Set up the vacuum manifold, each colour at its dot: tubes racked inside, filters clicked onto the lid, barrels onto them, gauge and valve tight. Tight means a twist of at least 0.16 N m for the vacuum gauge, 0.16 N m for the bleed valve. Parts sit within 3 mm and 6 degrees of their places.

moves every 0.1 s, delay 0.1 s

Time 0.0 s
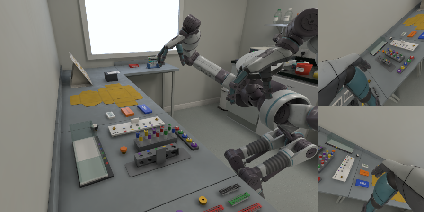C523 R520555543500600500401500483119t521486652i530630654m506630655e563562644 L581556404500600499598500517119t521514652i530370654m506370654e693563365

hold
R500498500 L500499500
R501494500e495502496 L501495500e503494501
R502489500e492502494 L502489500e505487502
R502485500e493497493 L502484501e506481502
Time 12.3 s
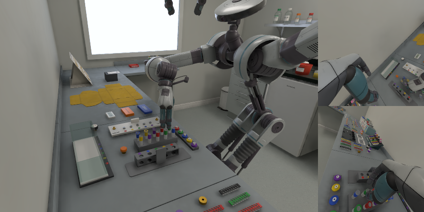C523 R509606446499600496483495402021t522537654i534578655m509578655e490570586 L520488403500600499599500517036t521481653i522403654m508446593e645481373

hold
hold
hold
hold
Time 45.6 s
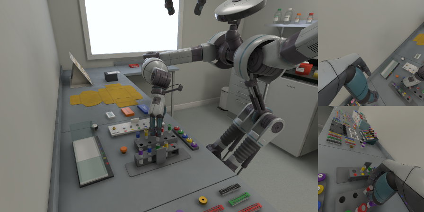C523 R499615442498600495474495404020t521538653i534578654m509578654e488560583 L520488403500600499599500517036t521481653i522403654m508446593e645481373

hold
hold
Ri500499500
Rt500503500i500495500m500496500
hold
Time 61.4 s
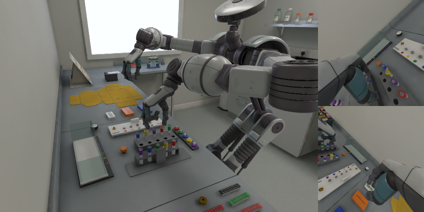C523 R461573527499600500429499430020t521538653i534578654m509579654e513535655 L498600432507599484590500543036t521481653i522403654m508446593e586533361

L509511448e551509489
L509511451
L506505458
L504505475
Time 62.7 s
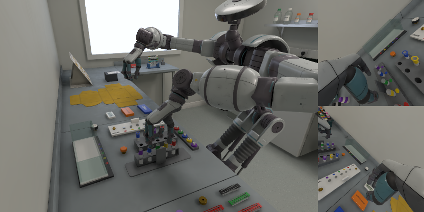C523 R461572527499600500428499430020t521538653i534578654m509579654e513534655 L503605407507598484590500543036t521481653i522403654m508446593e614538355

L504517503499498500500
L503521502
L501519501
L500512500
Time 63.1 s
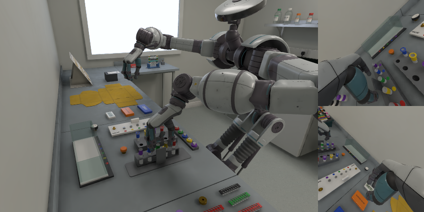C523 R461573527499600500428499430020t521538653i534578654m509579654e513534655 L504611408508598483590501544036t521481653i522403654m508446593e613539356

hold
hold
hold
hold
hold
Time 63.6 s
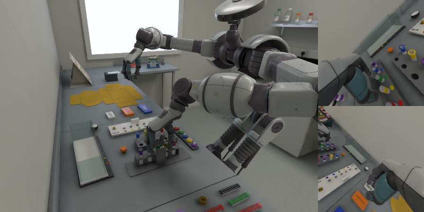C523 R461572527499600500428499430020t521538653i534578654m509579654e513534655 L504614408507598484590501544036t521481653i522403654m508446593e612540356

L499500500
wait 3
Lt500497500i500503500
Lt500495500i500505500
hold
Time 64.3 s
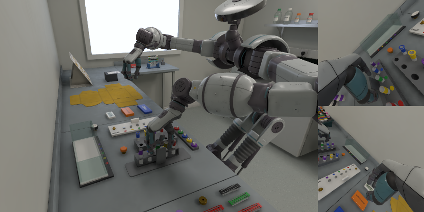C523 R461572527499600500428499430020t521538653i534578654m509579654e513534655 L504614408507598484590501544035t521480653i522404654m508446593e612540356

Lt500496500i500504500
Lt500497500i500504500
Lt500497500i500504500
Lt500496500i500504500
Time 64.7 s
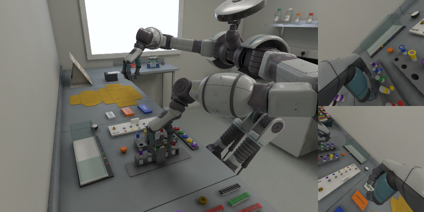C523 R461572527499600500428499430020t521538653i534578654m509579654e513534655 L504614408507598484590501544028t521475653i522409654m508446593e612540356

Lt500496500i500504500
Lt500501500i500504500
Lt501493499i501507499m500500499
Lt502477494i503522494m500500497
Lt504461488i506535488m500501496
L500498500501500501500t504458485i507539485m500500496
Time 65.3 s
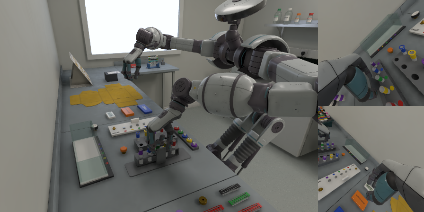C523 R461573527499600500428499430020t521538653i534578654m509579654e513534655 L504614408507598484590501544023t522473653i522414654m508446592e612540356

L500494500502500501500t504458485i507540484m500500496
L500490500503500501500m500500496
L500486500504500502500m500500496
L500488500m500500496
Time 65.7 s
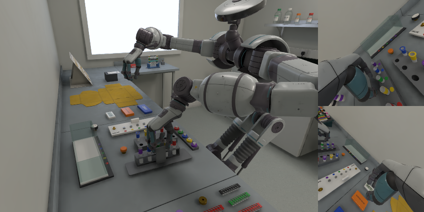C523 R461573527499600500428499430020t521538653i534578654m509579654e513534655 L503612408506599486590501544021t521471653i526414655m508446587e614540355

L501493499502500501500
Lt509460486m500500496
L500499500
hold
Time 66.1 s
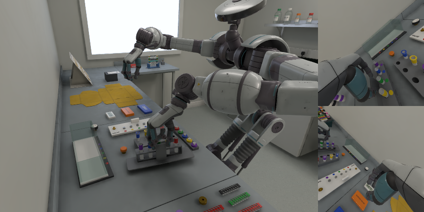C523 R461572527499600500428499430020t521538653i534578654m509579654e513534655 L504609408504599489590501544020t518470652i527414655m508446582e617540355

Lt510459485m500499498
hold
L500504500499500499500
L500509501497500498500
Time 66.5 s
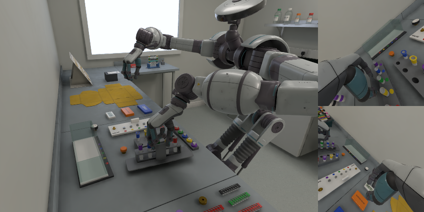C523 R461573527499600500428499430020t521538653i534578654m509579654e513534655 L504609408504599489590501544021t521470653i527414655m508445579e617540355

L499511501496500498500e489498500
L499510501496500499500e489497501
L500506501498500499500
hold
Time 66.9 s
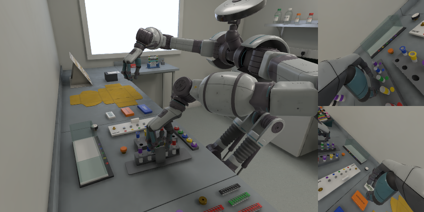C523 R461573527499600500428499430020t521538653i534578654m509579654e513534655 L503613408507598484590501544021t523471653i527414655m508445579e612539356

hold
Lt507459485
hold
hold
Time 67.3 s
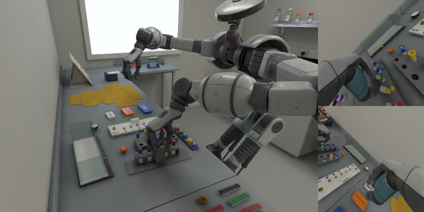C523 R461572527499600500428499430020t521538653i534578654m509579654e513534655 L504614408507598483590501544021t523471653i527414655m508445579e612539356

Lt503478495i500522494
Lt499500500i500501500
Lt499500500i500499500
Lt499500500i501499500
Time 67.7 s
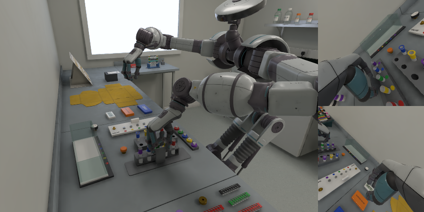C523 R461573527499600500428499430020t521538653i534578654m509579654e513534655 L504614408507598484590501544023t524472653i526413655m508445579e612539356

hold
Lt500500499i501500500
Lt500504499i500496500m500500501
Lt499509500i498490500m500501506
Lt498510500i495489499m500500507
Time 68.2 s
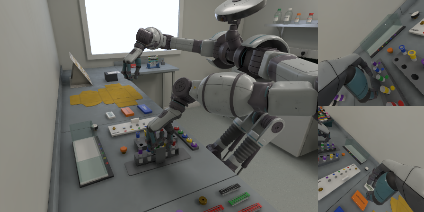C523 R461573527499600500428499430020t521538653i534578654m509579654e513534655 L504614408507598484590501544028t523475653i527409655m508445579e612539356

Lt499505501i496494500m500500507
Lt499501500i497500500m500500507
Lm500500506
L500495500m500500505
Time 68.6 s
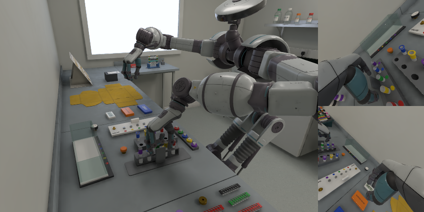C523 R461573527499600500428499430020t521538653i534578654m509579654e513534655 L504614408507598484590501544038t522482653i522402655m508445589e612539356

L500485500
L499478500
L500477500
L500483500
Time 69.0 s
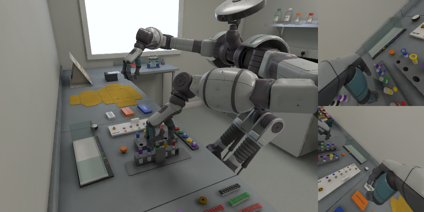C523 R461572527499600500428499430020t521538653i534578654m509579654e513534655 L503607408507598484590501544037t522482653i522403655m508445592e613538356

hold
L499499500500500499500
hold
hold
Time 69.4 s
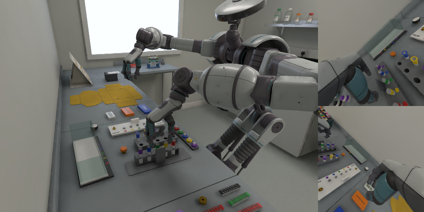C523 R461573527499600500428499430020t521538653i534578654m509579654e513534655 L504604408508598484590500544037t522482653i522403655m508445592e613538356

L500510501500502500500
L499519502500503500500
L499524501
L499522501500501501500
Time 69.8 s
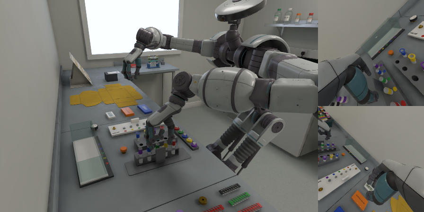C523 R461572527499600500428499430020t521538653i534578654m509579654e513534655 L503609408508598483591500542037t522482653i522403655m508445592e612539356

L500514500
hold
hold
hold
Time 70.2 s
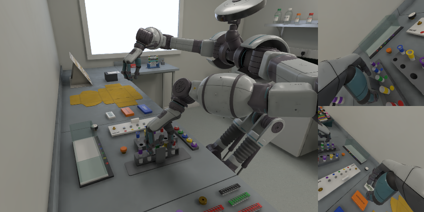C523 R461572527499600500428499430020t521538653i534578654m509579654e513534655 L503614408507598483591500541037t522482653i522403655m508445592e612540356

Lt500499500i500502500
Lt500496500i500505500
Li500505500
Lt500496500i500505500
Lt500496500i501506500
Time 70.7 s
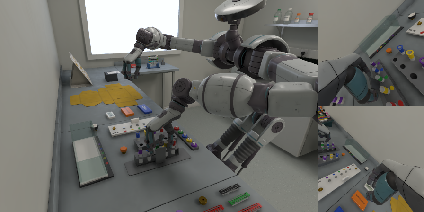C523 R461573527499600500428499430020t521538653i534578654m509579654e513534655 L503614408507598483591501541033t522479653i522406655m508445592e612540356

Li501506500
Lt500496500i501506500
Lt500496500i500506500
Lt500501500i500501500
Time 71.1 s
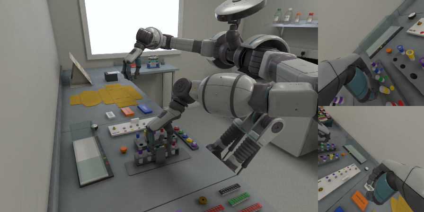C523 R461573527499600500428499430020t521538653i534578654m509579654e513534655 L503614408507598483591501541026t521475653i523412655m508445592e612540356

Lt501486497i502515496m500500499
Lt503470492i505530490m500501496
Lt504458486i507540484
L500499500m500500496
L500496500501500500500t504458486i507540484m500500496
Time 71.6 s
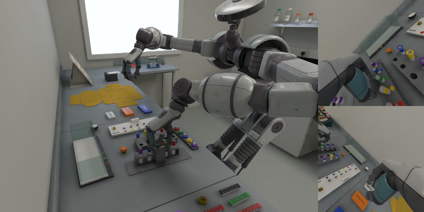C523 R461573527499600500428499430020t521538653i534578654m509579654e513534655 L503614408507598483591501541022t522473653i523416654m509446589e612540356

L500492500503500501500m500500496
L500488499504500502500m500500496
L501486499504500502500
L501489500m500500496
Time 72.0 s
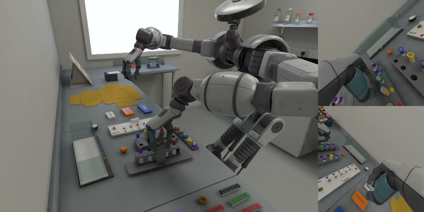C523 R461573527499600500428499430020t521538653i534578654m509579654e513534655 L503611408506599486591500541022t521473653i523416654m509446585e615540355

hold
Lm500500496
hold
L500497500m500499498
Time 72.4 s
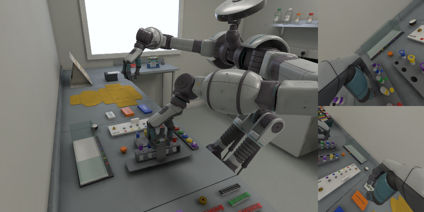C523 R461573527499600500428499430020t521538653i534578654m509579654e513534655 L503609408505599488591500541022t521473653i523416654m509446581e616540355

L500488500
L500476500
L499463500e503491499
L499456500e501489500
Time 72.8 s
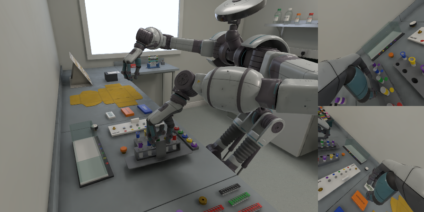C523 R461573527499600500428499430020t521538653i534578654m509579654e513534655 L503604408505599488591501541022t521473653i523416654m509445579e617539355

L494456501e495489500
L489464501500501500500e490490501
L485476501500506500500
L483488501500511500500
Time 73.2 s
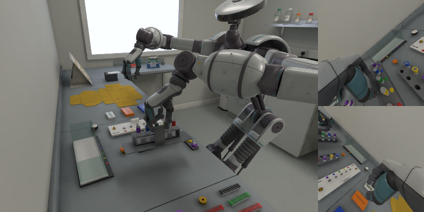C523 R461572527499600500428499430020t521538653i534578654m509579654e513534655 L501587408504599488591501541022t521473653i523416654m509445579e615535355

L478496501500514500500
L473497502500516501500
L469498502501517501500
L467498502501518501500
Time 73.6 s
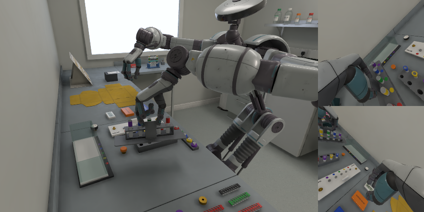C523 R461572527499600500428499430020t521538653i534578654m509579654e513534655 L492584409502599487597500523022t520473653i523416654m509445579e611533356

L465498502500518501500
L465498502500518501500e478494503
L465498502500518501500e478494504
L466497501501518501500e477495505
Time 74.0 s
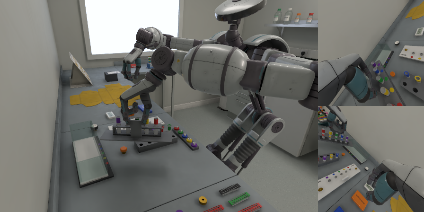C523 R461572527499600500428499430020t521538653i534578654m509579654e513534655 L477584410499599487600500496022t520473653i523416654m509445579e603532357

L466497502501518501500t506458485m500499500e475497506
L465497502500518501500e474497507
L465498502500518501500e472498508
L465497501500517501500e472499509
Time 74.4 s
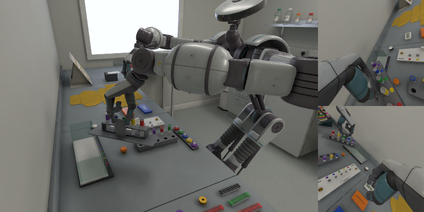C523 R461573527499600500428499430020t521538653i534578654m509579654e513534655 L462583411496599488595500470022t521473653i523416654m509444578e592530360

L466498501500517501500e468501511
L466497502500518501500e469500512
L466498502500518501500
L465497502500518501500
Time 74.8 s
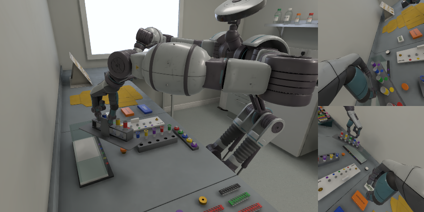C523 R461573527499600500428499430020t521538653i534578654m509579654e513534655 L448582411492599489584501446022t521472653i523415654m509444579e579530364

L466499502500518500500
L465498502500517500500
L465498501499517500500e460504525
L467498501499517501500e459503527
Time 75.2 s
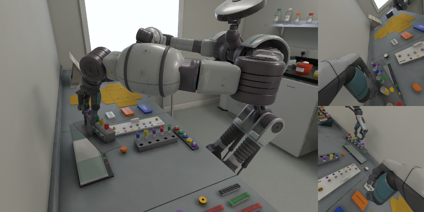C523 R461573527499600500428499430020t521538653i534578654m509579654e513534655 L433582412490599492567501426022t521472653i523415654m509444579e563533372

L475500502499513501500e466504523
L483503502500509500500e477504518
L492502500
hold
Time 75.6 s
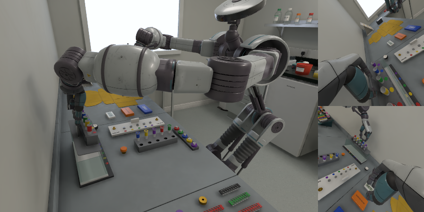C523 R461573527499600500428499430020t521538653i534578654m509579654e513534655 L421582413488599494551501414022t521472653i523415654m509444579e548535382

L502499500499500500500
hold
L500499501
L500502501
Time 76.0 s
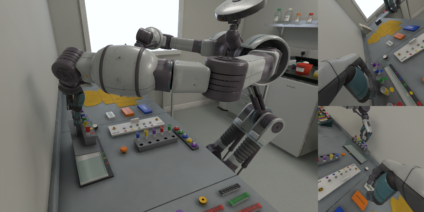C523 R461572527499600500428499430020t521538653i534578654m509579654e513534655 L421582413488599494550501413022t521472653i523415654m509444579e548535383

L501505502499501499500
L501506503
L501505504500501499500
L501506502500501499500
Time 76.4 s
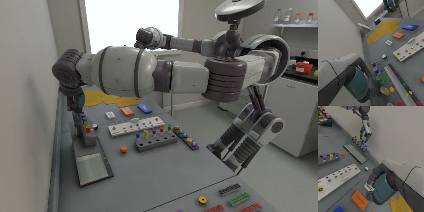C523 R461573527499600500428499430020t521538653i534578654m509579654e513534655 L421584414489599493549500413022t521472653i523415654m509444579e547535383

L501506501
L503504500
L505501500
L507499500
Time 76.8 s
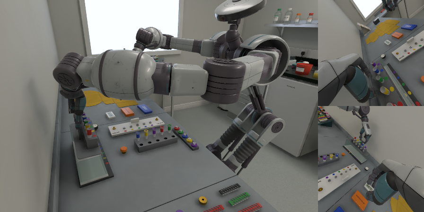C523 R461573527499600500428499430020t521538653i534578654m509579654e513534655 L422587414489599493548499412022t521473653i523415654m509444579e547537383

L506500502
L502504501500500498500
L499509499501500497500
L497513499
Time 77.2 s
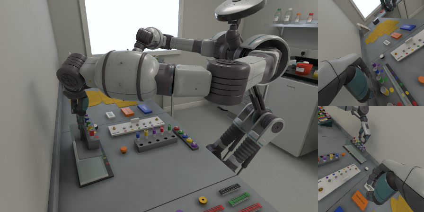C523 R461572527499600500428499430020t521538653i534578654m509579654e513534655 L424588415490599493548499413022t521472653i523415655m509444579e549537382

L497516499501500498500e496505504
L498521499501500498500e496506504
L499525499e496510503
L499529500500500498500e495513505
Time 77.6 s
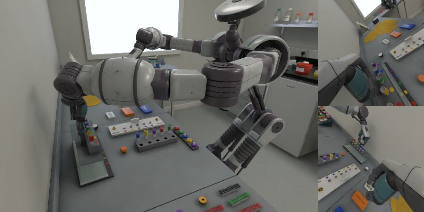C523 R461573527499600500428499430020t521538653i534578654m509579654e513535655 L422595414493600495548499412022t521472653i523415655m509444579e546540384

L498528500e495513505
L498522500501500498500e496510505
L499516500e496507504
L498509499500500499500
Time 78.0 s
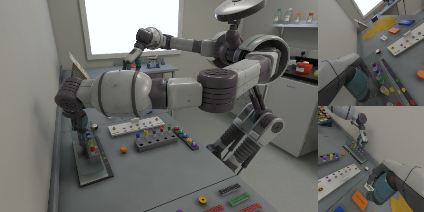C523 R461573527499600500428499430020t521538653i534578654m509579654e513535655 L422607414496600495548498412022t521472653i523415655m509444579e544545386

L499507499500500498500
L500505500
hold
hold
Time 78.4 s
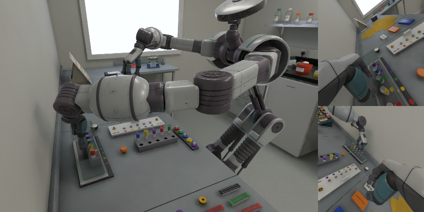C523 R461573527499600500428499430020t521538653i534578654m509579654e513534655 L421610414498600496548498412022t521472653i523415655m509444579e542547387

hold
Rt500499501i499503501m500499500
Rt500488503i498515504m499490493
Rt500470503i498533503m498478472
